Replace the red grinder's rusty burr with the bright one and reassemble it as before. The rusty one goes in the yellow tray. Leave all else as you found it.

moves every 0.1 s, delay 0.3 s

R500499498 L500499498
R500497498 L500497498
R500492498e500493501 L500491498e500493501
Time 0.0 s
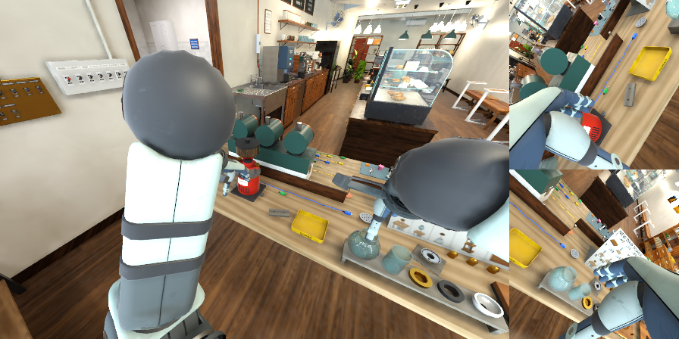C536 R562574304500600500570500571081t513490603i518589604m503590605r489590602e557515220 L485594356500600500430500429081t513510603i518411604m503411605r489410602e482513286 E544535

R500484498e501484501 L500483499e500484502
R500476498e500478501 L500476499e500478501
R500472498e498478500 L500472498e500477499
R500474499e499478501 L500474498e500478499
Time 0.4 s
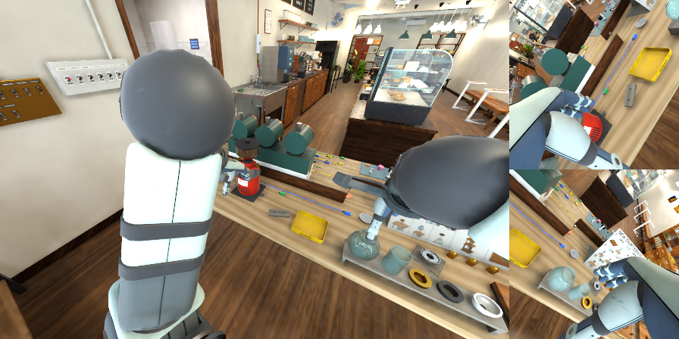C536 R562574304500600500570500571081t513490603i518589604m503590605r489590602e556516220 L485594356500600500430500429081t513510603i518411604m503411605r489410602e482514286 E544535

R500476498e500479501 L500476498e500478500
R500479498e501479501 L500479499e501479502
R500478499e500479501 L500478499e501479501
R500479499e500479501 L500478498e501479501
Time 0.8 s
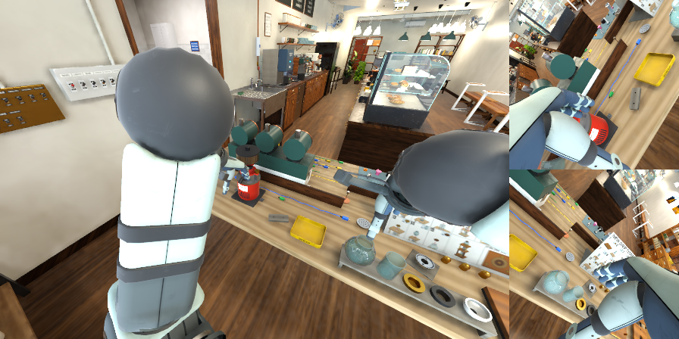C536 R562573304500600500570500571081t513490603i518589604m503590605r489590602e556516220 L485593356500600500430500429081t513510603i518411604m503411605r489410602e482514286 E544535

R500478498e500479501 L500477498e500479501
R500479497e501479501 L500479498e501479502
R500483498e503480502 L500483498e501480504
R500491498e503487503 L500491498e501487505
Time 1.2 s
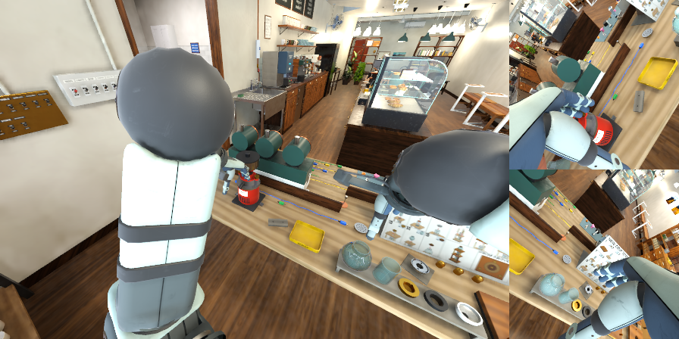C536 R562573304500600500570500571081t513490603i518589604m503590605r489590602e556516220 L485593356500600500430500429081t513510603i518411604m503411605r489410602e482514285 E544535

hold
hold
hold
hold
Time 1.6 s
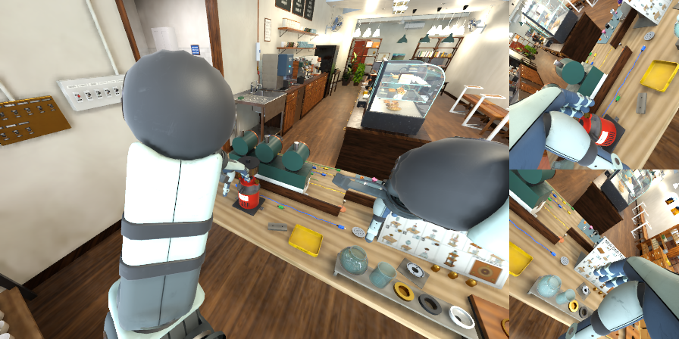C536 R562574304500600500570500571081t513490603i518589604m503590605r489590602e557516220 L485595356500600500430500429081t513510603i518411604m503411605r489410602e482513287 E544535

hold
R500499498 E488504
E461512
E428521
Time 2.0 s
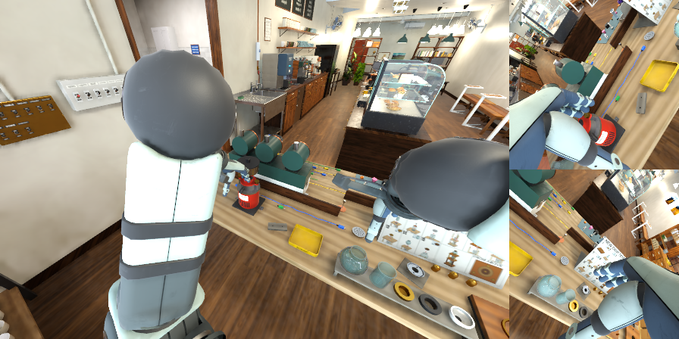C536 R562574304500600500570500571081t513490603i518589604m503590605r489590602e557515220 L485595356500600500430500429081t513510603i518411604m503411605r489410602e482513286 E544535

E400529
E391532
E402529
E433520
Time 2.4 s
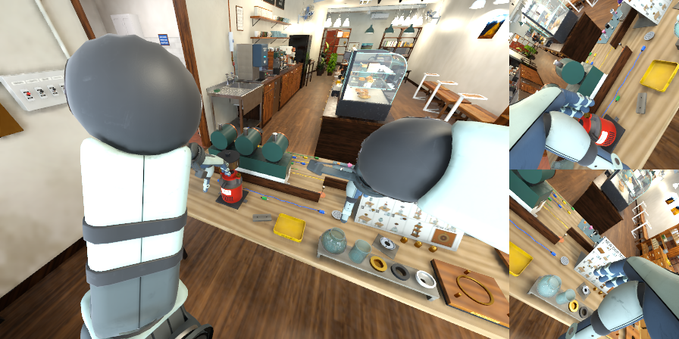C539 R548573314500600500557500582081t513490603i518589604m503590605r489590602e557514231 L463593352501600500443500418081t513510603i518411604m503411605r489410602e472512283 E534538

hold
hold
hold
hold
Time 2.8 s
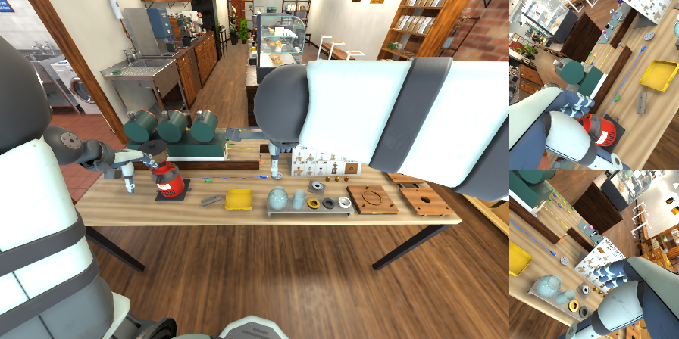C545 R511570328500600500522500598081t513490603i518589604m503590605r489590602e551511254 L418591331501600500478500402081t513510603i518411604m503411605r489410602e453509271 E512544

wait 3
B503499498
B510497495
B518494491
B526490487
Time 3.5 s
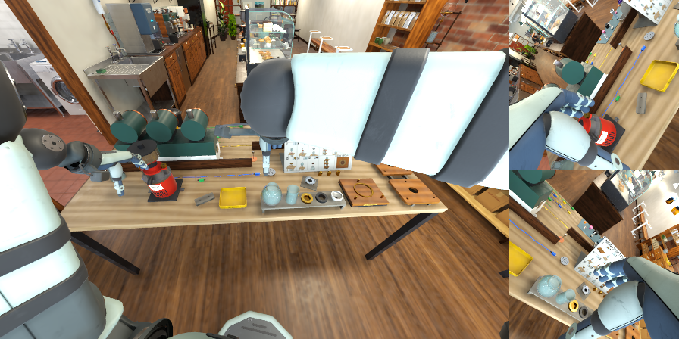C546 R508570328500600500519500598081t513490603i518589604m503590605r489590602e550511255 L415590329501600500481500402081t513510603i518411604m503411605r489410602e451509269 E510545

B534487482
B541485479
B546484476
B551481474
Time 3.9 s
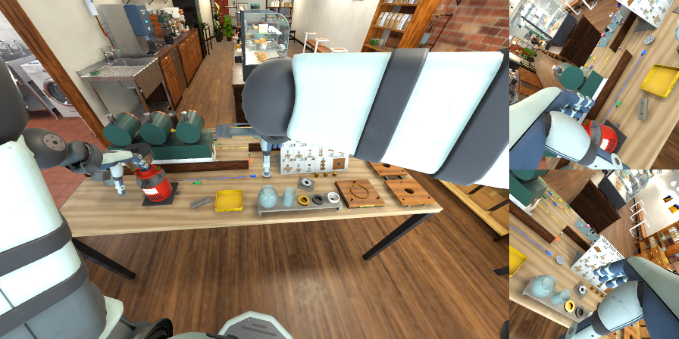C546 R509570329500600500519500598081t513490603i518589604m503590605r489590602e551511257 L416590330501600500481500402081t513510603i518411604m503411605r489410602e453509271 E510545

B554480472
B556479471
B556479470
B557478470
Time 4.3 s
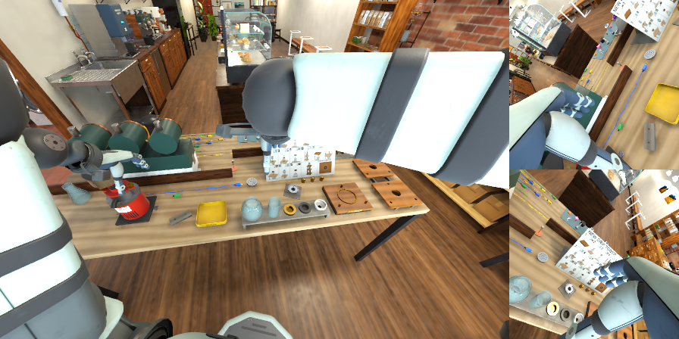C546 R509570328500600500519500598081t513490603i518589604m503590605r489590602e550511256 L416591329501600500481500402081t513510603i518411604m503411605r489410602e452509270 E510545

B555479471
B552481473
B549482475
B544484477
